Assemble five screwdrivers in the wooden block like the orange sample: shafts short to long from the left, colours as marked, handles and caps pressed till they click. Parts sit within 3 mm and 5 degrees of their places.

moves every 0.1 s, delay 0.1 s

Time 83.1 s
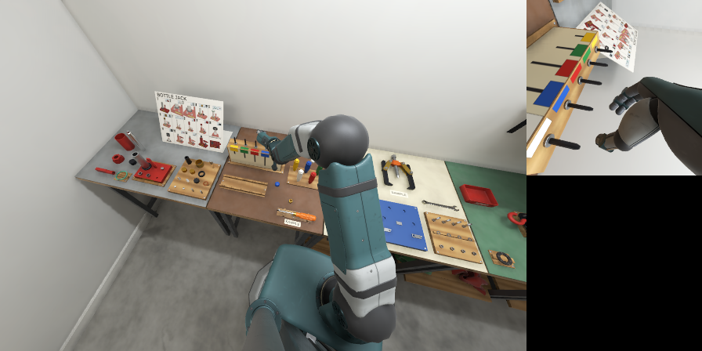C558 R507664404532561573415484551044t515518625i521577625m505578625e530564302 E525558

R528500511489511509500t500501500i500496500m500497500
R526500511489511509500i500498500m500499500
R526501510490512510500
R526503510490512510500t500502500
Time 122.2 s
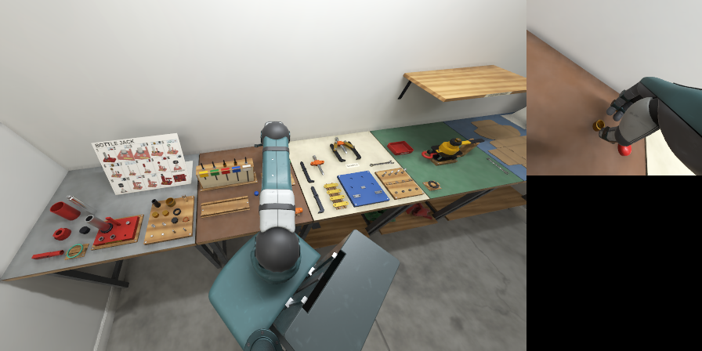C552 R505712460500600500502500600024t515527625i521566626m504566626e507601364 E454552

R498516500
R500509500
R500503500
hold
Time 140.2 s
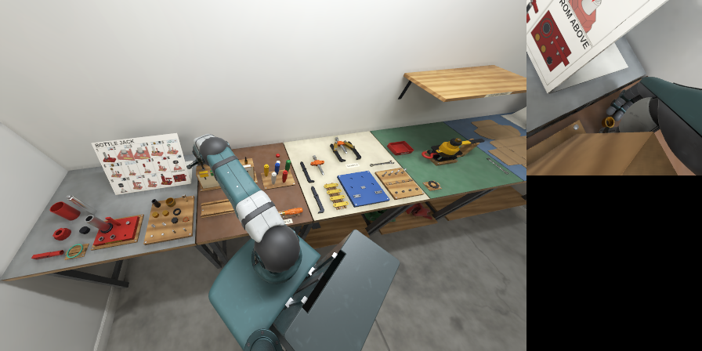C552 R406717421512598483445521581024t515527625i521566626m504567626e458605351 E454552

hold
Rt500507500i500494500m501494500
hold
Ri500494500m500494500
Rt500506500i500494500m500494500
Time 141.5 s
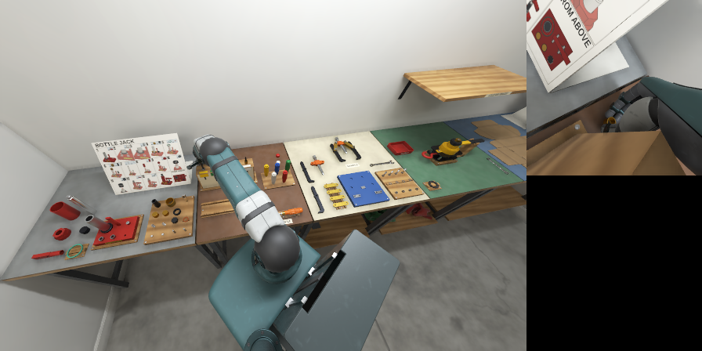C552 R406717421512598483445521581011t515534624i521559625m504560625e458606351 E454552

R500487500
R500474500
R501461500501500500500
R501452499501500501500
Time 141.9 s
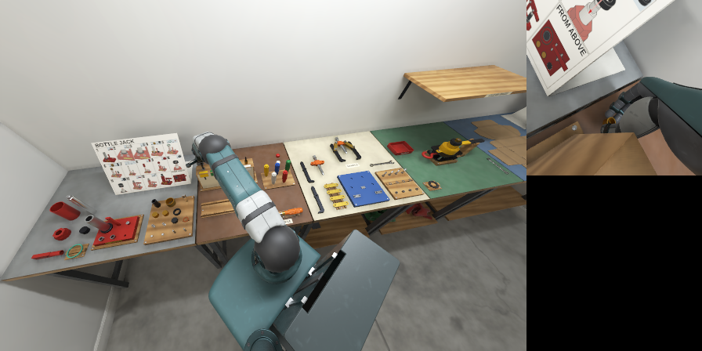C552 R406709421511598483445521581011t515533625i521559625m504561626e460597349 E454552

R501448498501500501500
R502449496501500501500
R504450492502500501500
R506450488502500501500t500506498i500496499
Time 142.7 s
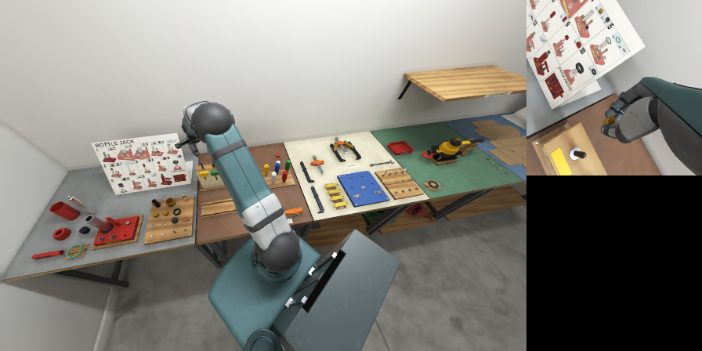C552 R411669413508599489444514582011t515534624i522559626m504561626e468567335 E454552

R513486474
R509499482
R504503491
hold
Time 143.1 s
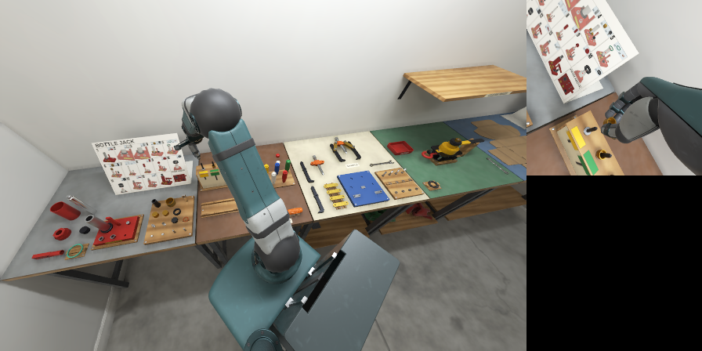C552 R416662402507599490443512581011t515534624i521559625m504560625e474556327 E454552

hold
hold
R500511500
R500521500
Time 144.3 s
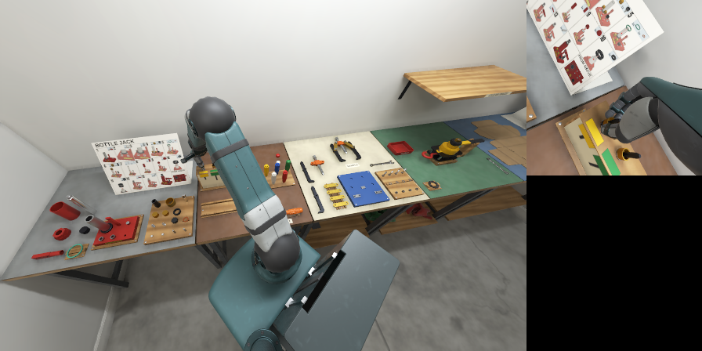C552 R416680401507599489443513581011t515534624i521559625m504560625e469564333 E454552

Rt500497500i500503500m500503500
R500500500t500496500i500504500m500504500
hold
hold
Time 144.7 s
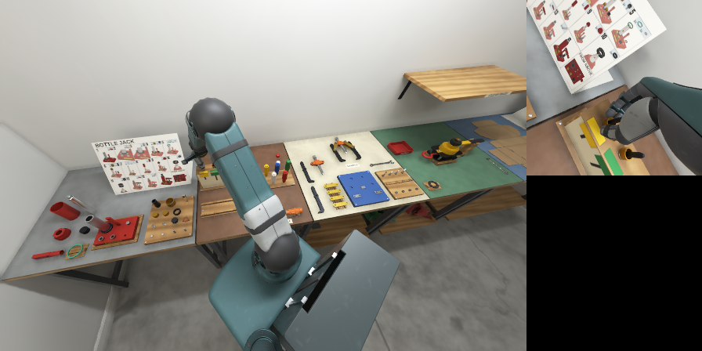C552 R416681401507599489443513581016t515531624i521562625m504563625e469564333 E454552

Ri500501500
Ri500501500
Ri500501500
hold
Rm501500500
hold
R500498500
R500486500
R502474501
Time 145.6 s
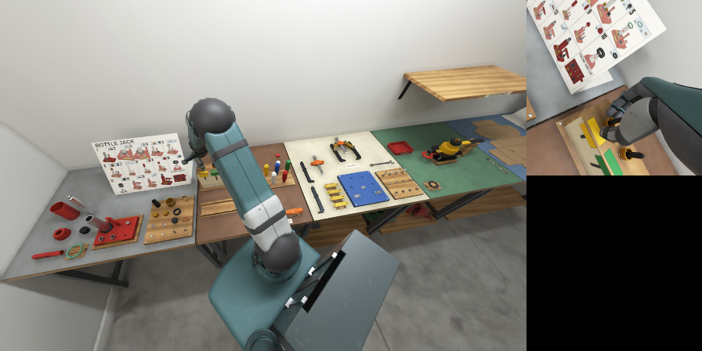C552 R416681401507599489443513581021t515529625i521564625m504565625e469564333 E454552

R511469506500502500500
R522472512499505499500
R533485520499507499500
R542498526498509499500
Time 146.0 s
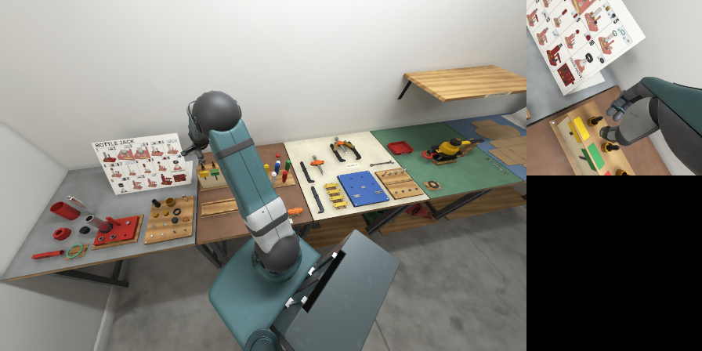C552 R421669404507599489446513583021t515529625i521564625m504565625e474558330 E454552

R546506528498510499500
R547508528498510499500
R547509527497510499500
R546510527497510499500
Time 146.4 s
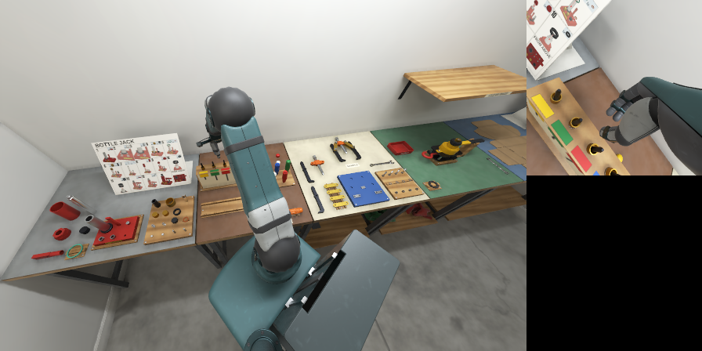C552 R440670415507599485459516590021t515529625i521564625m504565625e481559335 E454552

R546513527497509499500
R546515527497509499500
R543521525498508499500
R540528523498508499500
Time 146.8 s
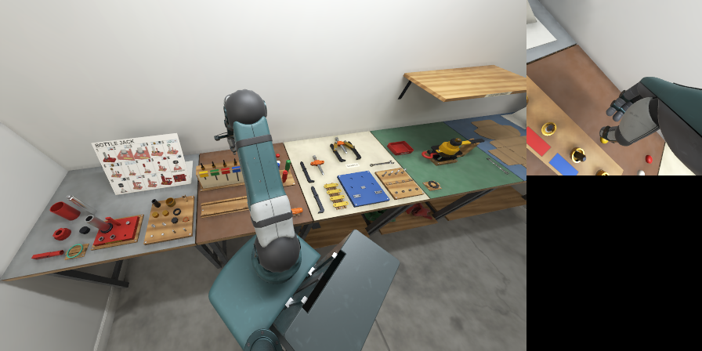C552 R459675426506598479473522594021t515529625i521564625m504565625e488565343 E454552

R534536519498507499500
R528542516498505499500
R520545511498503499500
R513545507499502500500
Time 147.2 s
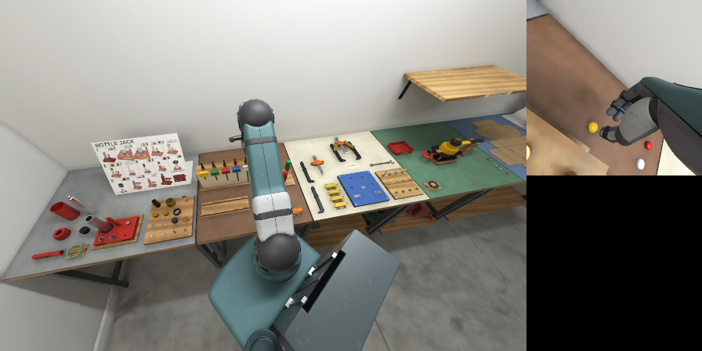C552 R474691434504597475483526595021t515529625i521564625m504565625e492577353 E454552

R507537503499501500500
R503527501
R501514500
R500504500
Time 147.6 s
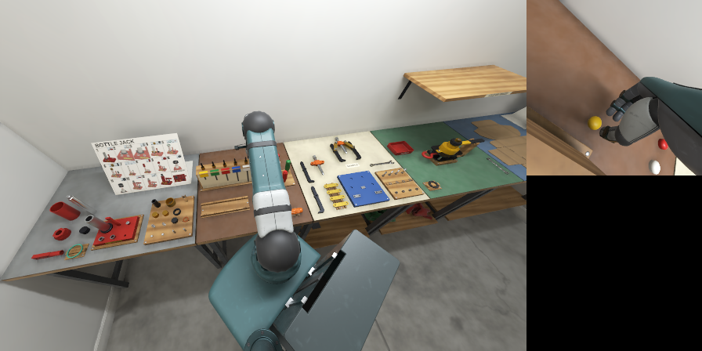C552 R478707436504596472485528595021t515529625i521564625m504565625e493589359 E454552

hold
hold
R497509500
R495518500
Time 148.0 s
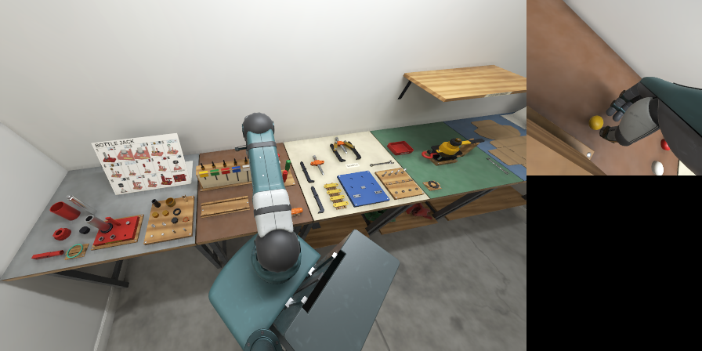C552 R478708436504596473485528595021t515529625i521564625m504565625e493590360 E454552

R496520500
R498516501
R498509507
R497503513
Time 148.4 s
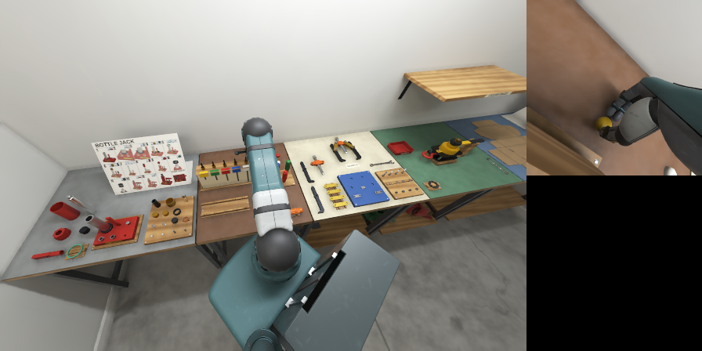C552 R476716437504596472485528595021t515529625i521564625m504565625e492596362 E454552

R497501516
R497501518t501502499
R497501518t501503499
R496501517
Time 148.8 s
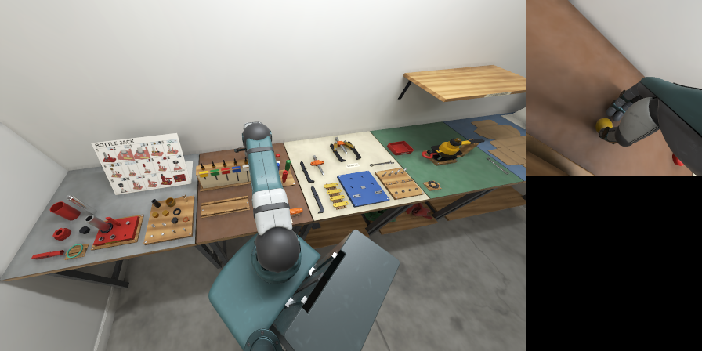C552 R475716443504596472485528595022t514527625i521564625m504565625e492602364 E454552

R496501516501499500500
R497501514t501502500
R499501509
R500501503500500500500
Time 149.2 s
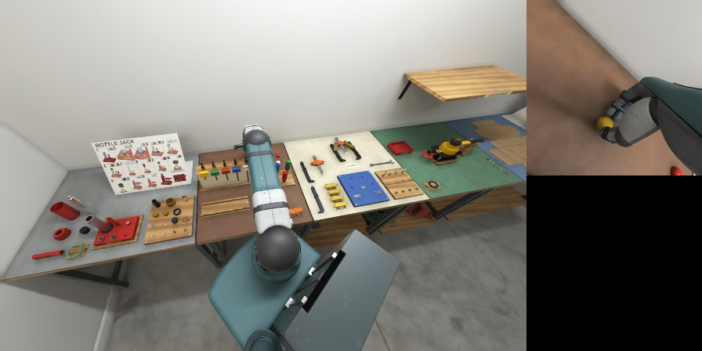C552 R473716450505596473484528595021t515529624i521564625m504565625e492610365 E454552

R500501500
Rt500502500
hold
hold
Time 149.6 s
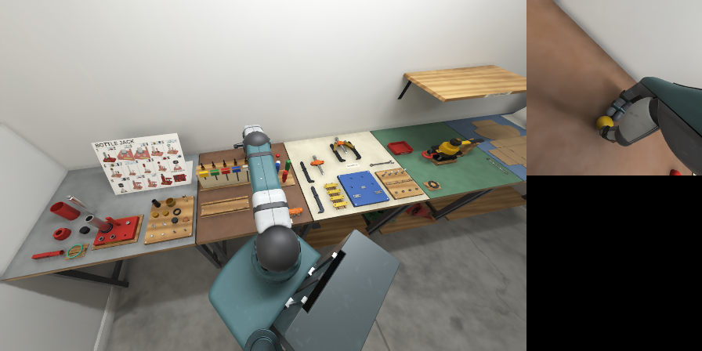C552 R473716451505596473484528595019t515530624i521564625m504565625e492611365 E454552

hold
hold
R500492499501500500500t500492500i500507500m500506500
R501484499502500500500t500490500
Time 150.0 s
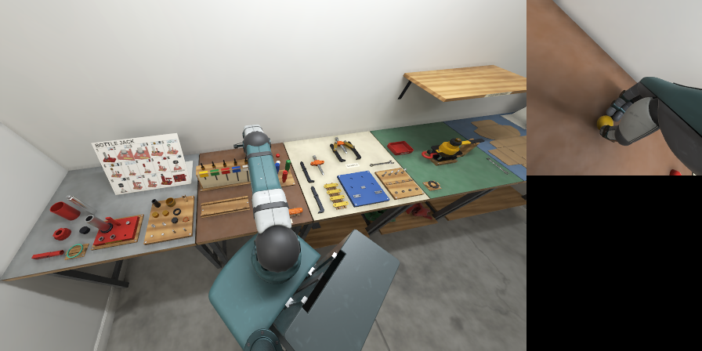C552 R473716451505596473484528595019t515531624i521564625m504565625e492611365 E454552

R501485498507500501500t500492500
R502490497512501502500t500497500
R502494496513501502500
R503496495513500502500
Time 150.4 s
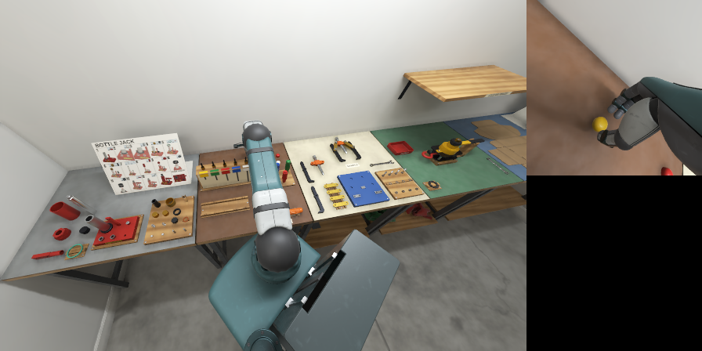C552 R474711451503599483484517597034t515522624i521571625m504571625e492600363 E454552

R502497496511500502500
R502498497507500501500
R501499498504500501500
hold
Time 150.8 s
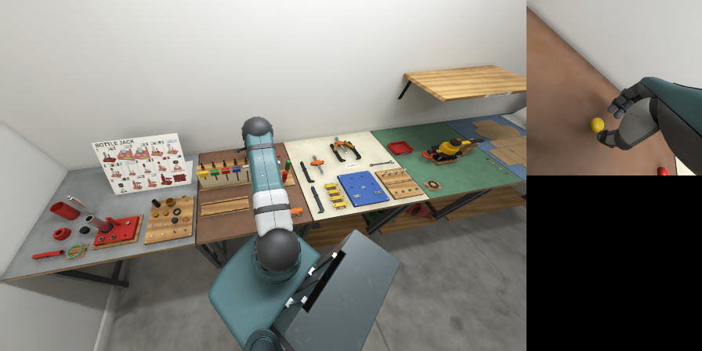C552 R475709450500600500484500599034t515522624i521571625m504571625e493593361 E454552

R500500500500500500500
hold
R500501500
R497509501
R494517501500499500500
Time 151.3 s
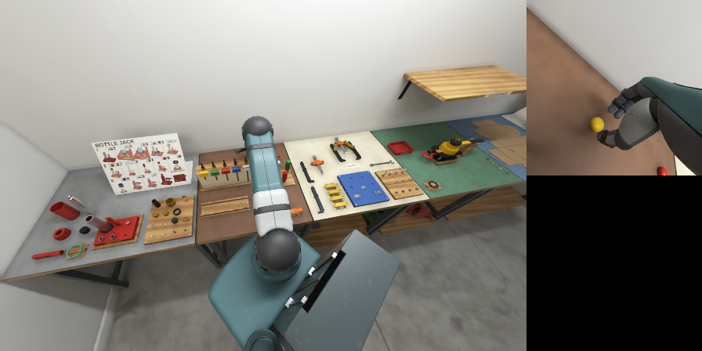C552 R475709449500600500484500599034t515522624i521571625m504571625e493594361 E454552

R495520501
R498517500
R500509500
hold
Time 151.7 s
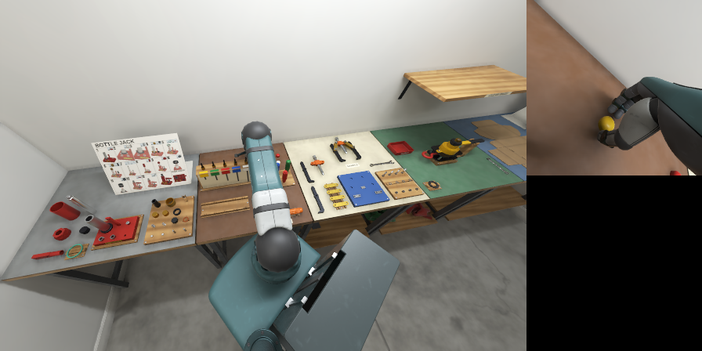C552 R473717450500600500483500599034t515522624i521571625m504571625e492600363 E454552

R500500500
Rt500505500i500495500m500495500
hold
Rt500505500i500495500m500495500
Rt500504500i500495500m500495500
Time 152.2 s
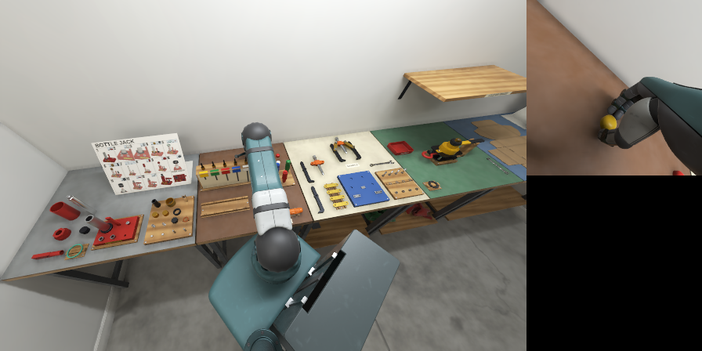C552 R473718450500600500483500599027t515525624i521568626m504567626e492601363 E454552

Rt500504500i500495500m500495500
Rt500499500i500494500m500497500
Rt500503499i500498499m500499499
Rt500508498i500497499m500499499
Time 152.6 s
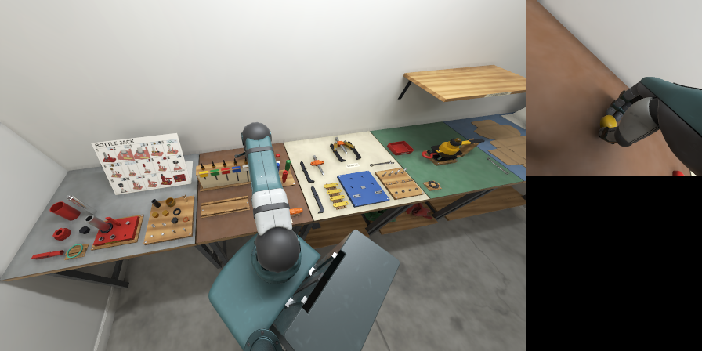C552 R473718450500600500483500599022t515527625i521564626m504563626e492601363 E454552

Rt501510498
Rt500508498m500498499
Ri499496499m500497499
Rt500506499
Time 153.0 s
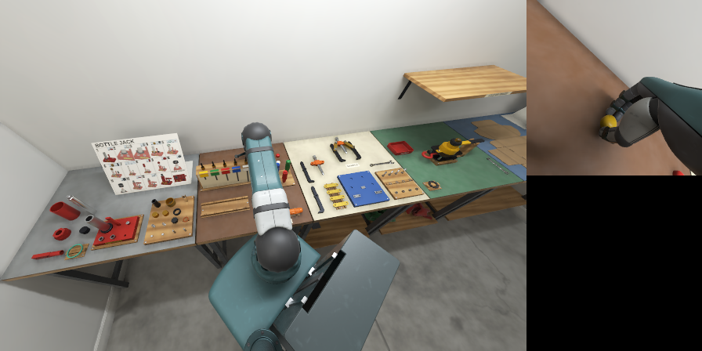C552 R473718450500600500483500599021t515528624i522564626m504564626e492601363 E454552

hold
R500498500
R501487500
R501474499
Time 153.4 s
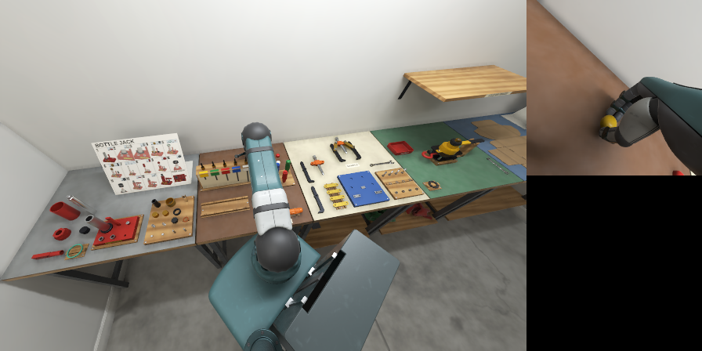C552 R473717450500600500483500599021t515528624i521564626m504564625e492600363 E454552

R505463493
R510456488499501500500
R516457481499503500500
R520461475500503500500t501508498
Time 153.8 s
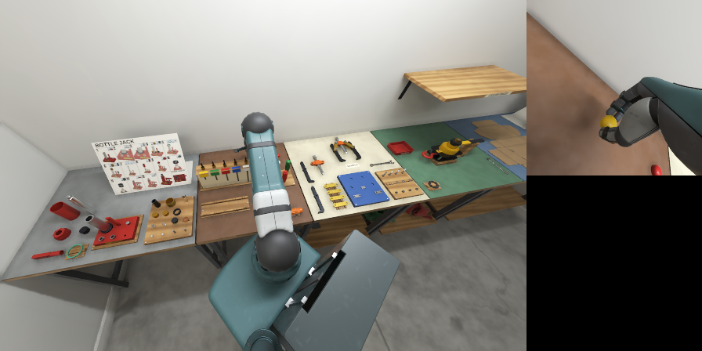C552 R476700446500600500485500599021t515528624i521564626m504564625e494582356 E454552

R524466471500503500500t501509498i500495498
R528470468499504500500i500494498m500497499
R529474466499505500500
R530477465499505500500i500495499
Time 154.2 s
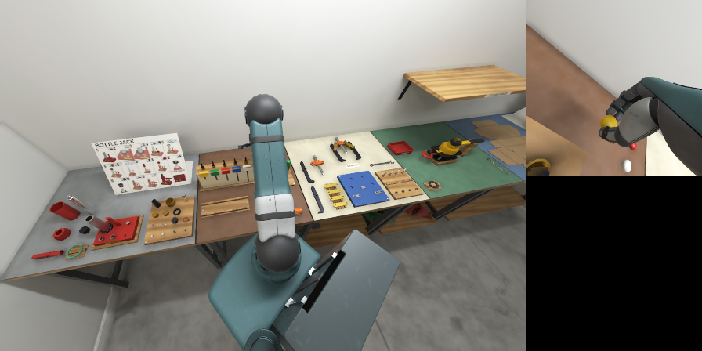C552 R485687435500600501489499599020t515528624i521563625m504564625e498569348 E454552

R530480465499505500500
R529484467499505500500
R523493474499504500500
R516501482499503500500
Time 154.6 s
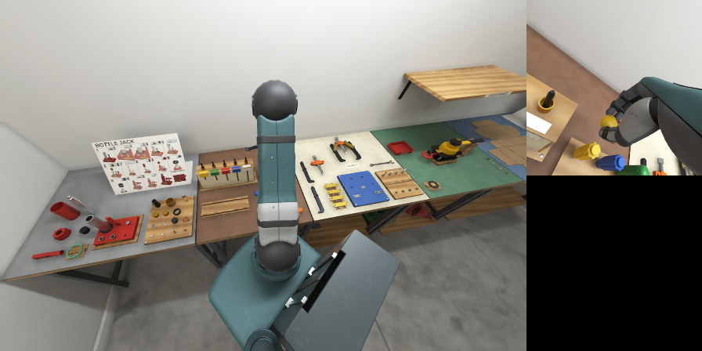C552 R497678420500600501497499600020t515528624i521564625m504564625e504556337 E454552

R509503492t500507498i499496499
Rt500506498m500498499
R501500500
hold
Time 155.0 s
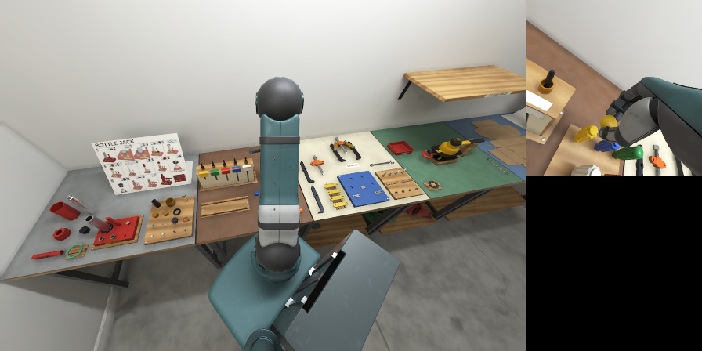C552 R502678415500600500500500600021t515528624i521564625m504564625e506554335 E454552

R500500500500500500500
hold
R500507500
R500519501
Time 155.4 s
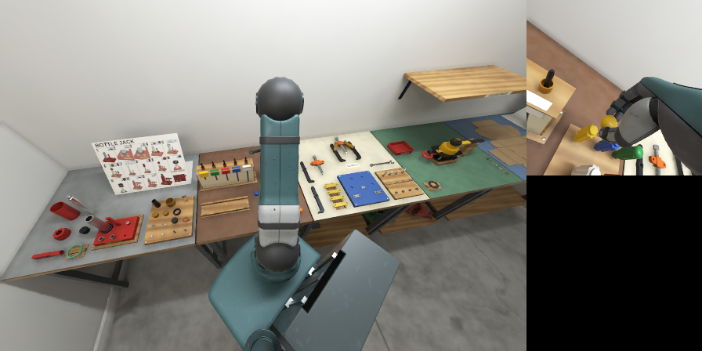C552 R502679415500600500500500600021t515528624i521564625m504564625e506554335 E454552

R500526501
R500524501
R500518500
R500513499
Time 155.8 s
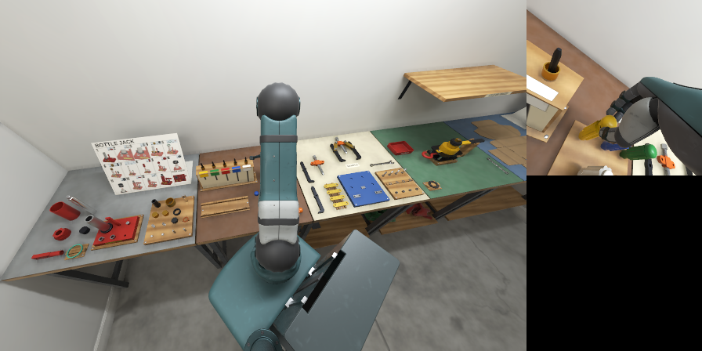C552 R502689415500600500500500600021t515528624i521564625m504564625e506560341 E454552

R500509500
hold
hold
hold
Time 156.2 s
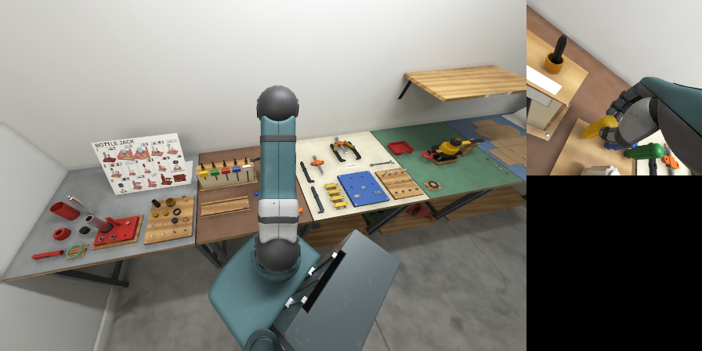C552 R502692415500600500500500600021t515528624i521564625m504564625e506562344 E454552

hold
Rt500503500i500498500m500499500
Rt499500500i500499500m500499500
Rt500498500i500502500m500502500
Rt500496500i500504500m500504500
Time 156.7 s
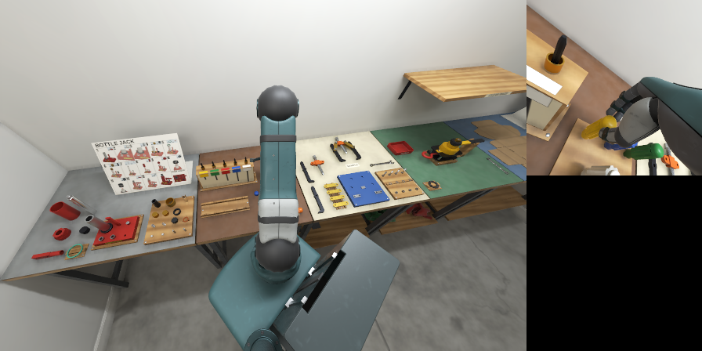C552 R502692415500600500500500600023t515526624i521564626m504564625e506562344 E454552

Ri500504500m500504500
Rt500498500i500504500m500504500
hold
Rm500502500
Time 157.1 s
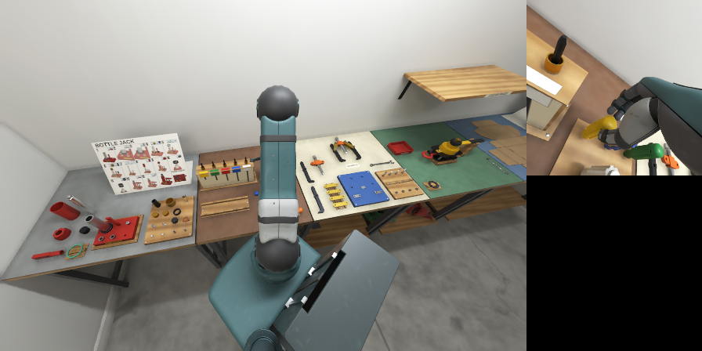C552 R502692415500600500500500600030t515524624i521569626m504568625e506562344 E454552

R500505499
R501514499
R501518500
R500517500
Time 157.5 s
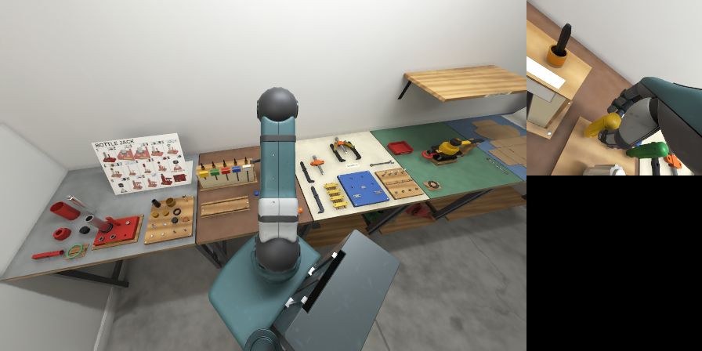C552 R502696415500600500500500600031t515524624i521570626m504570625e506564345 E454552

R500512500
R500506499
hold
hold
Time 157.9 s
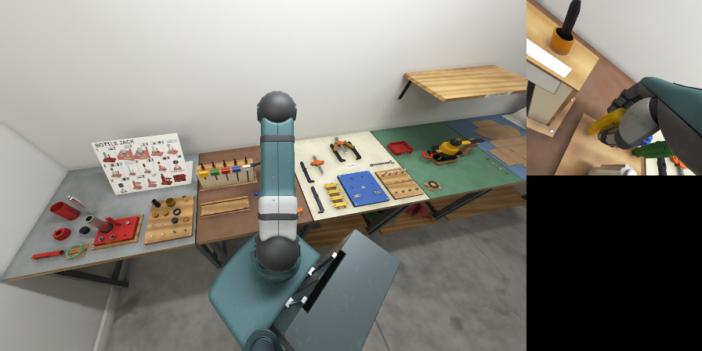C552 R502700415500600500500500600031t515524624i521570626m504570625e506568348 E454552

Rt500505500i500494500m500495500
hold
Rt500505500i500493500m500495500
Rt500501500i500498500m500495500
Rt500499500m500495500
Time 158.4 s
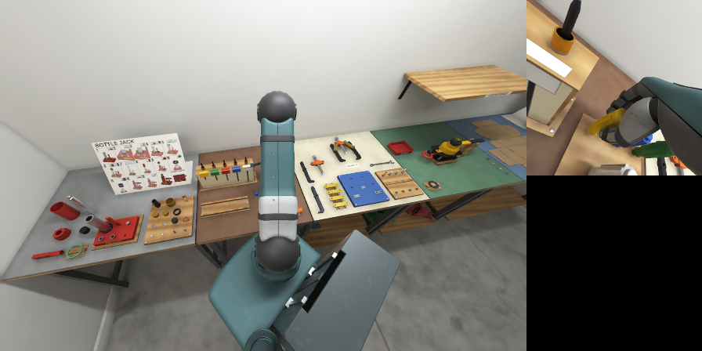C552 R502700415500600500500500600023t515527624i521565626m504565625e506568348 E454552

Rt500501500i500497499m500499500
Rt501512497i500491497m500498498
Rt502522493i500486495m500495497
Rt503528490i499482493m501492496
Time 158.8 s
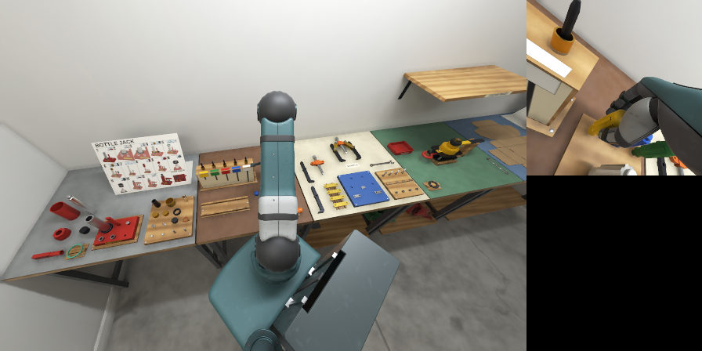C552 R502700415500600500500500600022t515526625i521563626m504563626e506568348 E454552

Ri499482494
Rt503525491
hold
hold
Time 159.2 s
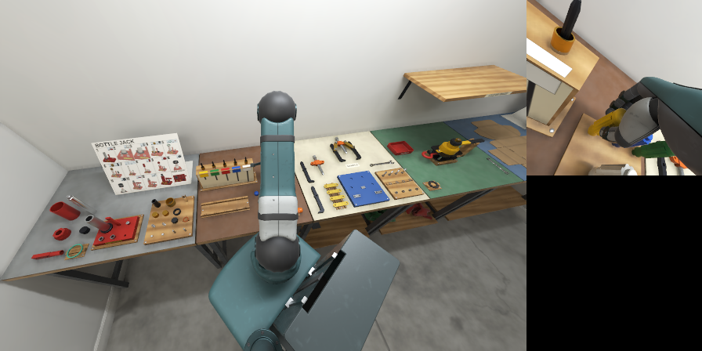C552 R502700415500600500500500600019t515529624i522562626m504563625e506568348 E454552

hold
R500486500
R500471500
R500458499
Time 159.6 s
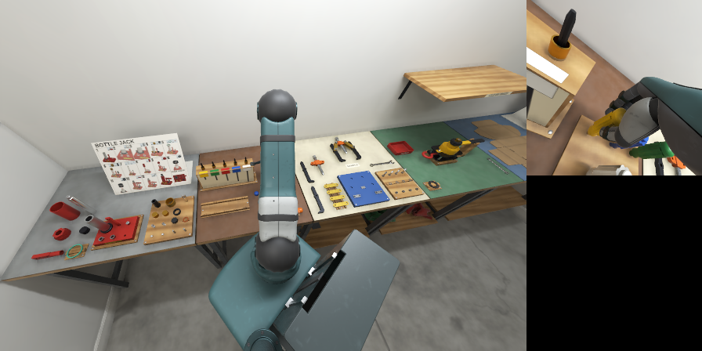C552 R502696415500600500500500600019t515529624i522562626m505563625e506566347 E454552

R500450500
R499447500
R497447500500499500500
R490449499500498500500
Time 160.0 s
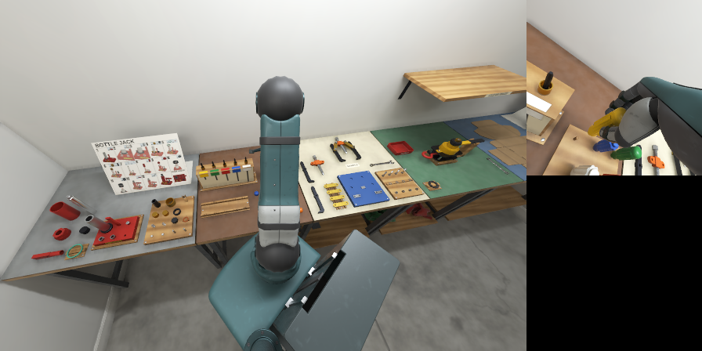C552 R501671415500600500500500600019t515529624i522562626m505563625e505551330 E454552

R483452497500496500500
R473457496500494500500
R464463494499492500500
R456473493499491500500
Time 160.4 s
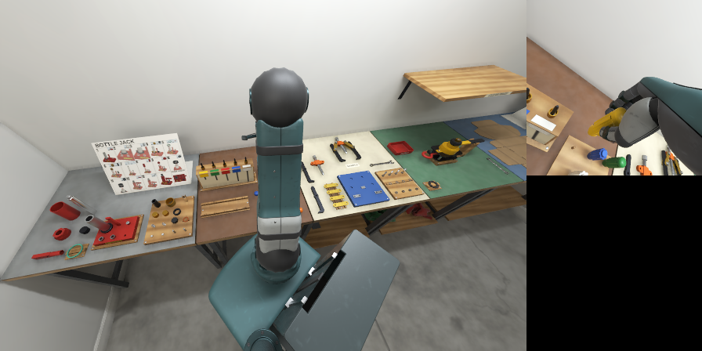C552 R492654413500600500493500600019t515529624i522562626m505563625e503545320 E454552

R451482492500490500500
R447490492500489500500
R445495491500489500500
R445498491500489501500
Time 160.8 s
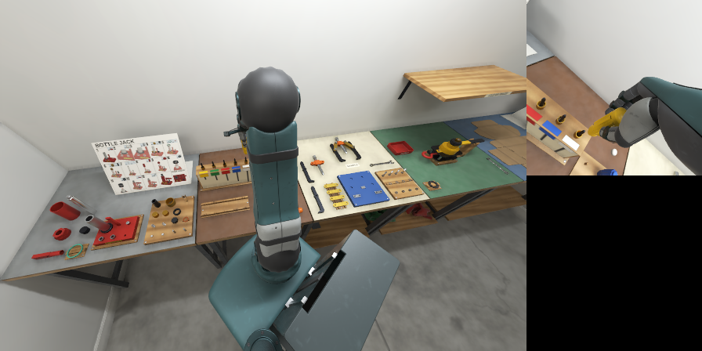C552 R469647410500600500474500597019t515529624i522562626m505563625e497542314 E454552

R445499491500489501500t504525491i498482493
R445499491500489500500
R445499490500489500500
R445499490500490501500
